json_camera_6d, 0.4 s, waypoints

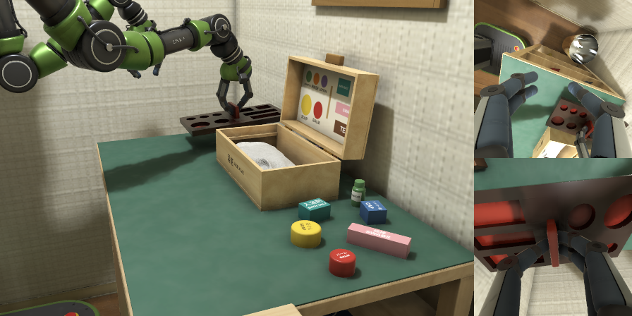R -9 -145 1263, -5 87 49, -94 12 -32, 5, tips 0 -11 144, 12 11 146, -12 11 146. L -277 -263 1329, 1 94 34, 80 -21 56, 45, tips 0 32 145, 12 -31 146, -12 -31 146. Base. Camera 397, 0 -94 -34
{"right": {"position": [-0.009, -0.145, 1.263], "rotation": [0.338, 0.477, -0.811, -0.940, 0.123, -0.320], "gripper": 0.005, "thumb": [0.000, -0.011, 0.144], "index": [0.012, 0.011, 0.146], "middle": [-0.012, 0.011, 0.146]}, "left": {"position": [-0.277, -0.263, 1.329], "rotation": [-0.602, -0.265, 0.753, 0.799, -0.209, 0.565], "gripper": 0.045, "thumb": [0.000, 0.032, 0.145], "index": [0.012, -0.031, 0.146], "middle": [-0.012, -0.031, 0.146]}, "base": [0.000, 0.000, 0.000]}

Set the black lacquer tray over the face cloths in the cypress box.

{"right": {"position": [-0.025, -0.156, 1.253], "rotation": [0.337, 0.480, -0.810, -0.940, 0.117, -0.322], "gripper": 0.000, "thumb": [0.000, 0.018, 0.127], "index": [0.012, -0.014, 0.133], "middle": [-0.012, -0.014, 0.133]}, "left": {"position": [-0.278, -0.263, 1.329], "rotation": [-0.597, -0.269, 0.756, 0.802, -0.204, 0.561], "gripper": 0.045, "thumb": [0.000, 0.032, 0.145], "index": [0.012, -0.031, 0.146], "middle": [-0.012, -0.031, 0.146]}, "base": [0.000, 0.000, 0.000]}
